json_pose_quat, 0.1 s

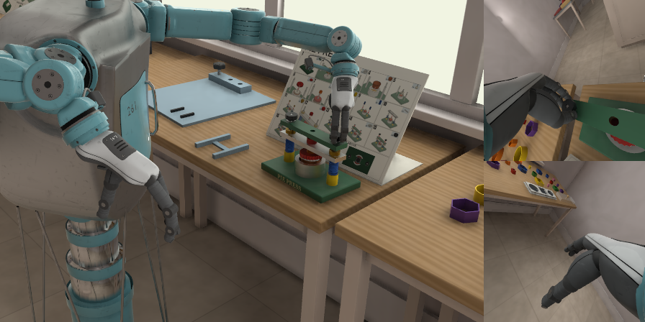R 270 -479 258, 0 0 -100, 96 -29 0, 96, tips 15 -12 123, 21 106 124, 4 106 125. L 586 117 154, 2 -3 -100, -7 100 -3, 20, tips 19 -29 124, 25 -67 126, 5 -62 125. Base. Camera 496 -1176 710, -9 89 -44, 99 11 1
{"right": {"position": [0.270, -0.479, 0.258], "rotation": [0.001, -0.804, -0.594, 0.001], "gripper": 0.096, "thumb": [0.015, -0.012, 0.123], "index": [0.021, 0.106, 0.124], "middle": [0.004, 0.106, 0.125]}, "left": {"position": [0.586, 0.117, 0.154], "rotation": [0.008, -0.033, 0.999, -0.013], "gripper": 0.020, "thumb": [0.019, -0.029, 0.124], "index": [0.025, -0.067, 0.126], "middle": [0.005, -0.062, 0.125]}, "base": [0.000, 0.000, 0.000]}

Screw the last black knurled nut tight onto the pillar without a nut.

{"left": {"position": [0.585, 0.117, 0.155], "rotation": [0.004, -0.028, 1.000, -0.012], "gripper": 0.005, "thumb": [0.014, -0.046, 0.118], "index": [0.023, -0.054, 0.122], "middle": [0.006, -0.055, 0.122]}}
